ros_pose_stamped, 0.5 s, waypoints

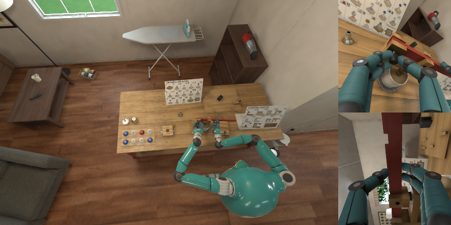R 572 131 1096, 99 -14 1, 0 -1 -100, 21, tips 0 -19 145, 12 19 146, -12 19 146. L 559 302 1094, 85 -31 -42, -8 -86 50, 7, tips 0 13 145, 12 -12 146, -12 -10 147. Base. Camera 118 643 2351, 42 -5 -91, -10 -100 1
right_pose: {position: {x: 0.5723, y: 0.1305, z: 1.0960}, orientation: {x: -0.465, y: 0.530, z: -0.538, w: 0.462}}
right_gripper: {position: 0.0208}
right_thumb: {thumb_x: 0.0000, thumb_y: -0.0190, thumb_z: 0.1453}
right_index: {index_x: 0.0115, index_y: 0.0190, index_z: 0.1460}
right_middle: {middle_x: -0.0115, middle_y: 0.0188, middle_z: 0.1460}
left_pose: {position: {x: 0.5595, y: 0.3023, z: 1.0944}, orientation: {x: 0.836, y: 0.095, z: 0.483, w: 0.243}}
left_gripper: {position: 0.0067}
left_thumb: {thumb_x: 0.0000, thumb_y: 0.0130, thumb_z: 0.1449}
left_index: {index_x: 0.0115, index_y: -0.0121, index_z: 0.1459}
left_middle: {middle_x: -0.0115, middle_y: -0.0095, middle_z: 0.1465}
base: {forward: 0.0000, left: 0.0000, turn_left: 0.000}

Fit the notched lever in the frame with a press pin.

right_pose: {position: {x: 0.5715, y: 0.1299, z: 1.0959}, orientation: {x: -0.465, y: 0.530, z: -0.539, w: 0.462}}
right_gripper: {position: 0.0298}
right_thumb: {thumb_x: 0.0000, thumb_y: -0.0243, thumb_z: 0.1457}
right_index: {index_x: 0.0115, index_y: 0.0243, index_z: 0.1466}
right_middle: {middle_x: -0.0115, middle_y: 0.0240, middle_z: 0.1465}
left_pose: {position: {x: 0.5581, y: 0.3025, z: 1.0945}, orientation: {x: 0.836, y: 0.095, z: 0.483, w: 0.243}}
left_gripper: {position: 0.0155}
left_thumb: {thumb_x: 0.0000, thumb_y: 0.0178, thumb_z: 0.1445}
left_index: {index_x: 0.0115, index_y: -0.0175, index_z: 0.1454}
left_middle: {middle_x: -0.0115, middle_y: -0.0148, middle_z: 0.1461}
base: {forward: 0.0001, left: 0.0000, turn_left: 0.000}
